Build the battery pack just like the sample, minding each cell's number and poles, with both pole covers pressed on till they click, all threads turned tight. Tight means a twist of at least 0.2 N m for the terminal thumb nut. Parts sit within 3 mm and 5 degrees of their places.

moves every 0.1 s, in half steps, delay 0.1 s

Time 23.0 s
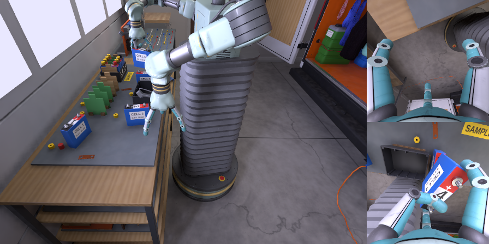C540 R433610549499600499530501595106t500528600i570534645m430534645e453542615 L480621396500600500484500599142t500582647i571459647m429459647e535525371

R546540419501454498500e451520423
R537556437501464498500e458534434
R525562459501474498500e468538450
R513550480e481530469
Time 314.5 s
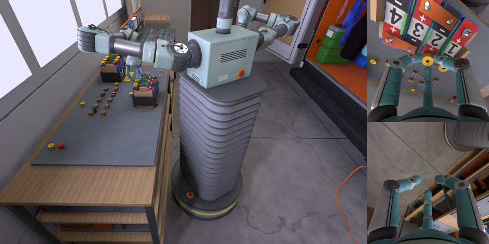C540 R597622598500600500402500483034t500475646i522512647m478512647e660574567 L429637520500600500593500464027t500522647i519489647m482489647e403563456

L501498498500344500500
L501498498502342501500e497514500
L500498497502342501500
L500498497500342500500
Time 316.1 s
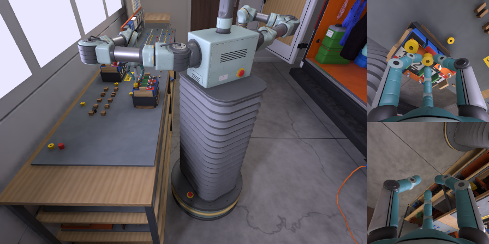C540 R597622598500600500402500483034t500475646i522512647m478512647e660574567 L429637520500600500400500509027t500522647i519489647m482489647e402574455

L500498497500342500500
L500498497500342500500
L501502498500350500500
L501510498502364501500
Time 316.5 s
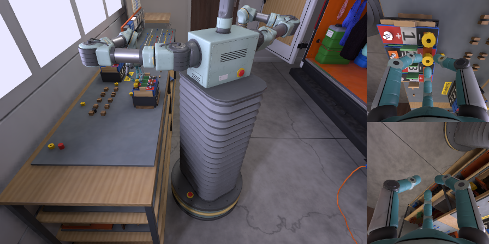C540 R597622598500600500402500482034t500475646i522512647m478512647e660573567 L429637520500600500428500431027t500522647i519489647m482489647e402577455

Re498500503 L501512498500396500500e500514503
L501510498500436500500
hold
hold
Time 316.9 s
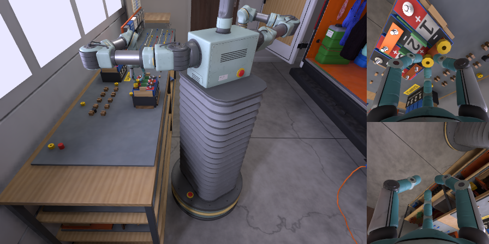C540 R597622598500600500402500483034t500475646i522512647m478512647e660574567 L429639520500600499474499403027t500522647i519489647m482489647e402579455

hold
hold
Lt500496500i496502500m503502500
Lt500495500i495503500m504503500
Lt500495500m504503500
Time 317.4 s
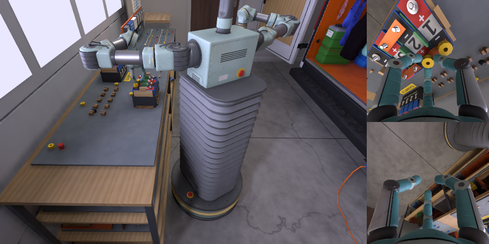C540 R597622598500600500402500483034t500475646i522512647m478512647e660574567 L429639520500600499476499403024t500520647i517490647m483490647e402579455

L500498497t500498499i498501499m501501499
Lt500495498i494503497m505503497
Lt500492496i490506495m509506495
L500498497502504501500t500490495i488507493m512507494
L500498497502532501500t500491496i488507494
L500498497500568500500
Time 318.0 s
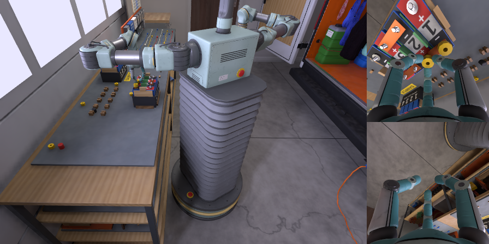C540 R597622598500600500402500483034t500475646i522512647m478512647e660574567 L429639520500600500475500403021t500518646i516491647m484491646e402579455

L500496497500608500500
L500496497500634500500
L501496498500648500500t500493497i491506495m509505495
L501498498500656500500t500494497i492505496m508504496e500478503
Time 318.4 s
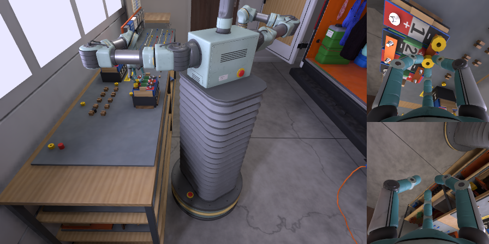C540 R597622598500600500402500482034t500475646i522512647m478512647e660574567 L429639520500600500428500431021t500518646i516490647m484491646e402577455

L501498498500658500500i491506496m509505496
L501498498500660500500i493505496m508504496
L501496498500658500500t500493497i492506496m509505496
L500496497500658500500t500492497i490506495m511505495
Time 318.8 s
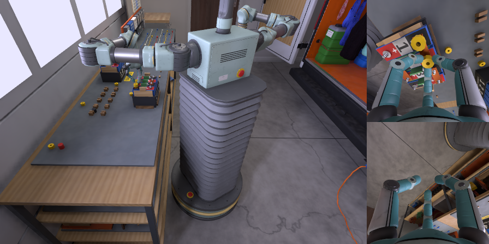C540 R597622598500600500402500482034t500475646i522512647m478512647e660574567 L429639520500600500400500509021t500519646i516491647m484491646e402574455

L500496497500658500500t500491497i489507495m511506495
L500498497500660500500e502480507
L501498498500660500500t500494497i493505496m509504496
L501498498500660500500t500493497i492506496m510504496
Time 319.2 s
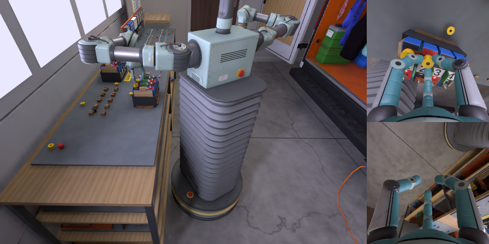C540 R597622598500600500402500483034t500475646i522512647m478512647e660574567 L429639520500600500442500581021t500518647i516490647m484491646e402571456

L501498498500660500500t500492496i491506495m511505495
L501498498500658500500t500491496i490507494m512506494
L500498497500658500500e502480504
L500496497500658500500
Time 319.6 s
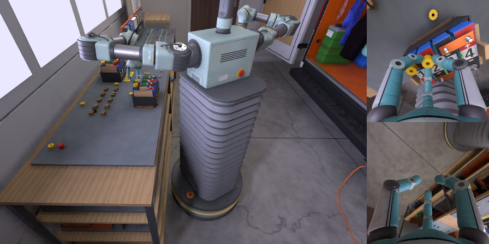C540 R597622598500600500402500482034t500475646i522512647m478512647e660574567 L429640520500600500524500597021t500518646i516491646m484491646e403569456

L501496496500660500500i490507495
L500496497500660500500
L500496497500660500500e504478508
L500496497500658500500
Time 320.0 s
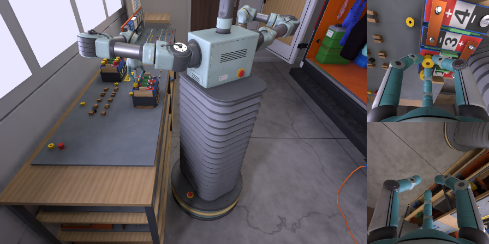C540 R597622598500600500402500483034t500475646i522512647m478512647e660574567 L429640520500600500589500545021t500519646i516491646m484491646e403566456

L500496497500658500500
L500498497500658500500
L500498497500660500500
L500496497500658500500e503478505
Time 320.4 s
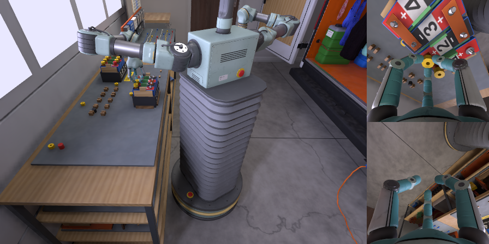C540 R597622598500600500402500483034t500475646i522512647m478512647e660574567 L429640520500600500592500462021t500519646i516491646m484491646e403563457

L500496497500646500500
L500496497500626500500
L500496497500586500500
hold
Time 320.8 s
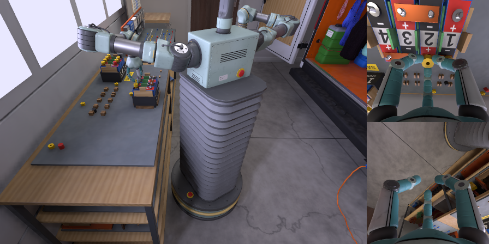C540 R597622598500600500402500483034t500475646i522512647m478512647e660574567 L429640520500600500534500406021t500518646i516491647m485491646e404560457

hold
hold
hold
hold
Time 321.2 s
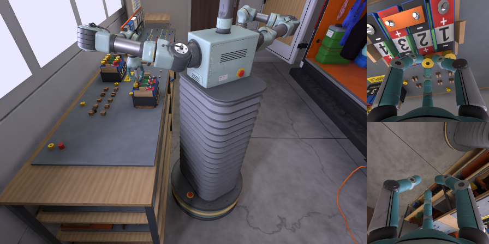C540 R597622598500600500402500482034t500475646i522512647m478512647e660574567 L429639520500600500527500404024t500520647i518490647m483490647e404560457

Lt500496498i494503497m506503497
Lt500499500i499500500m501500500
Lt500502500i501499500m499499500
Lt500502500i502499500m498499500
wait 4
L501494498500498500500
L501488498500494500500
L501484498500474500500
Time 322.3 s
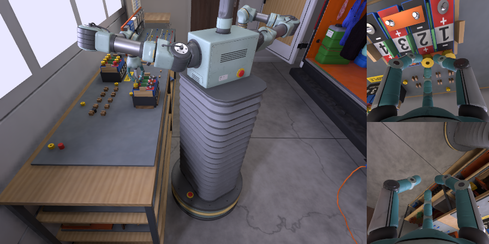C540 R597622598500600500402500483034t500475646i522512647m478512647e660574567 L429639520500600500528500404026t500521647i519489647m482489646e404560457

L501486498500446500500
L500492497500412500500
L500496497500382500500m499500500
L500498497500362500500e497512500
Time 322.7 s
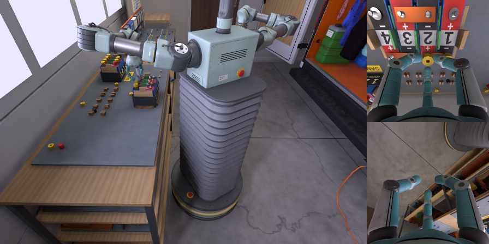C540 R597622598500600500402500482034t500475646i522512647m478512647e660574567 L429637520500600500562500422026t500521647i519489647m482489646e404561457

L500498497502352501500
L501498498502348501500
L501498498502348501500
L501498498500346500500
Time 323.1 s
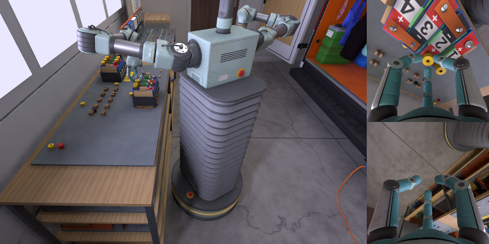C540 R597622598500600500402500482034t500475646i522512647m478512647e660574567 L429637520500600500600500491027t500521647i519489647m481489646e403563456

L500498497501346498500e499514502
L500498497501346498500
L500498497502346501500
L500498497500348500500
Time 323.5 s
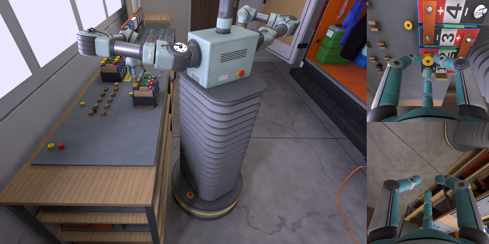C540 R597622598500600500402500482034t500475646i522512647m478512647e660574567 L429637520500600500574500568027t500521647i519489647m481489646e403566456

L502498497500348500500
L501498498500348500500
L501498498500346500500
L501498498500346500500e497514500
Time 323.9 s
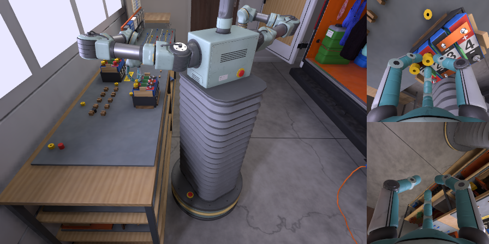C540 R597622598500600500402500483034t500475646i522512647m478512647e660574567 L429637520500600500500500600027t500521647i519489647m481489646e403569456

L500498497500346500500
L500498497502346501500
L500498497500346500500
L501502498500354500500
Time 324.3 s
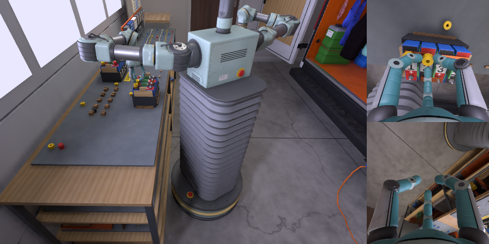C540 R597622598500600500402500483034t500475646i522512647m478512647e660574567 L429637520500600500426500567027t500521647i519489647m481489646e402572455

L501508498500368500500e499512504
L501512498500398500500e499510504
L501510498500438500500
L500504497500470500500
